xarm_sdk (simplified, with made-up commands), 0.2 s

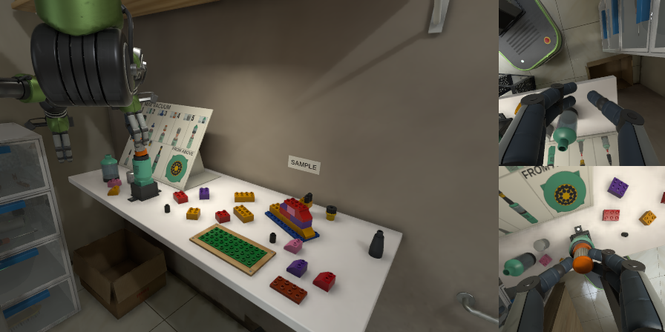R 403 -20 185, 11 -8 -99, -56 -83 1, 20, tips 0 -19 145, 12 18 146, -12 19 146. L 399 276 102, 0 0 -100, 63 77 0, 15, tips 0 17 146, 12 -16 147, -12 -16 147. Base. Camera -256 -548 380, 91 24 -32, 27 -96 3
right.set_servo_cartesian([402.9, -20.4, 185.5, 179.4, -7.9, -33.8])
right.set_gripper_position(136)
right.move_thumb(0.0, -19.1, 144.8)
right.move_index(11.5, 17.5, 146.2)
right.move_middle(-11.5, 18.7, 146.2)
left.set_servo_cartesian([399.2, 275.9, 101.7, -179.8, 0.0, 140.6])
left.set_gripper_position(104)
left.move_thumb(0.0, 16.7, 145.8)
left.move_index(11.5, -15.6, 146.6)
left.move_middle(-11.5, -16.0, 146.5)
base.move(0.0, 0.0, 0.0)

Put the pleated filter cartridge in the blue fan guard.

right.set_servo_cartesian([401.9, -19.2, 181.4, 179.8, -7.7, -33.8])
right.set_gripper_position(37)
right.move_thumb(0.0, -8.7, 140.6)
right.move_index(11.5, 8.9, 143.1)
right.move_middle(-11.5, 8.9, 143.2)
left.set_gripper_position(106)
left.move_thumb(0.0, 17.2, 145.9)
left.move_index(11.5, -15.5, 146.7)
left.move_middle(-11.5, -16.6, 146.6)
